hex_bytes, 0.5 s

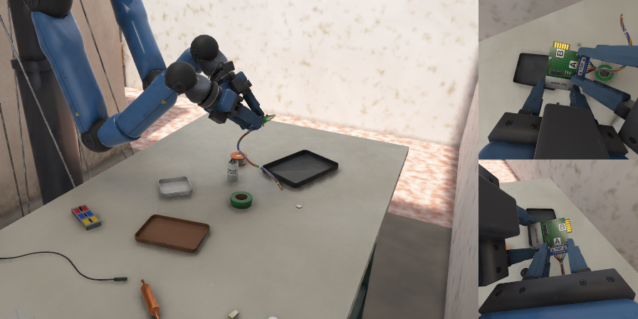R 42 391 1042, 78 58 25, 52 -38 -76, 34. L 42 403 1102, 58 78 -22, -69 32 -65, 50. Base. Camera 585, 1 43 90, 100 -2 0

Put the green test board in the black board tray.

800800800800800800FFF7FE7FC80280080080092C9AEBB55FD
